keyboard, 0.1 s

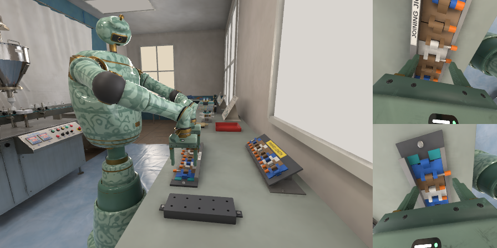R -15 316 684, 2 100 -1, -99 2 14, 84. L 17 319 893, 1 100 0, -99 1 14, 75. Base. Camera 365, 0 21 98, 100 2 0

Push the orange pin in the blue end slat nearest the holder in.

R> a2 f1 s4 L> a2 f1 z12
